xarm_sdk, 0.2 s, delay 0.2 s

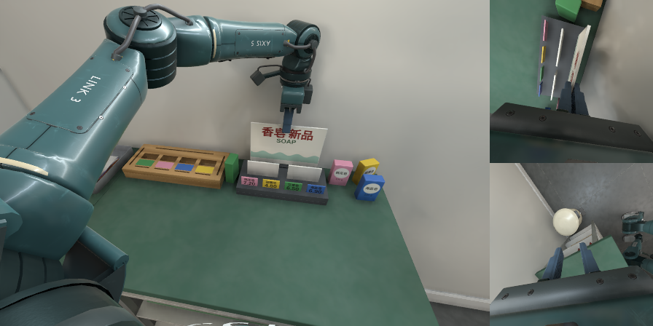R 446 -263 184, 20 -8 -98, -98 3 -20, 32. L 603 203 175, 3 3 -100, 94 35 4, 3. Base. Head 30 40. Camera 103 43 483, 66 38 -64, 50 -87 0
right.set_servo_cartesian([445.7, -262.9, 184.1, -168.5, -4.3, -92.4])
right.set_gripper_position(250)
left.set_servo_cartesian([603.2, 203.4, 175.0, 177.8, -0.8, 110.3])
left.set_gripper_position(26)
base.move(0.0, 0.0, 0.0)
head.move(30.0, 40.1)

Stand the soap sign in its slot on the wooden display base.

right.set_servo_cartesian([445.6, -263.0, 184.4, -168.5, -4.3, -92.4])
left.set_servo_cartesian([596.9, 216.7, 212.8, 177.5, -0.7, 110.3])
left.set_gripper_position(28)
head.move(29.9, 40.1)
